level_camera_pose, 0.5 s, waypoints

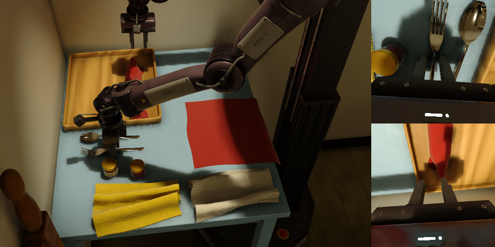R -162 906 1159, -6 99 10, -99 -5 -13, 32. L -227 1023 790, -9 100 -1, -12 0 99, 25. Base. Camera 1039, 0 75 66, 100 0 0
R460727540494599510401495487032 L443756448491600499488500599025 B500500500

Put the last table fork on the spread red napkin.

L443756447491600499488500599018
